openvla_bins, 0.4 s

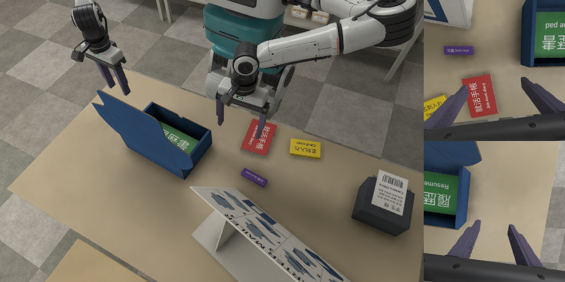R -318 -184 968, 6 56 82, -84 -42 35, 60. L 86 -43 882, 2 59 81, -90 -34 26, 116. Base. Camera 823, -6 -55 -83

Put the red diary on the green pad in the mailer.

126 126 130 128 128 128 120 184 128 165 135 128 115 231 128 128 128
